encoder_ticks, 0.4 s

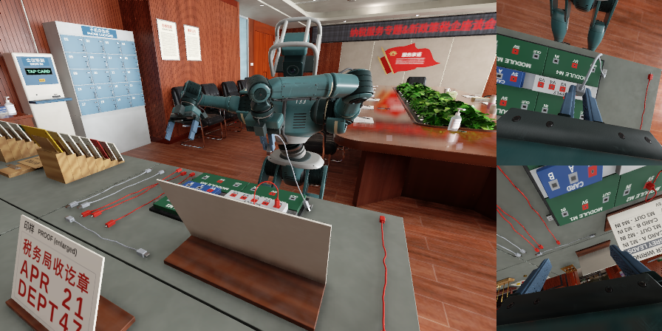R joints 114 78 -95 123 -99 71 -129, 471 -307 266, 62 11 -77, 0 99 14, 110. L joints 115 13 -107 72 -44 103 -123, 431 46 265, -41 1 -91, 0 100 1, 15. Torso joints 352. Base. Camera 1137 328 512, -82 -42 -38, -45 89 -1
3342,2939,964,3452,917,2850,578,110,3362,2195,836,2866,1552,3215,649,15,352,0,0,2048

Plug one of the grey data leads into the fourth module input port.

3342,2939,964,3452,917,2850,577,110,3275,2104,851,2861,1640,3194,730,0,352,0,0,2048
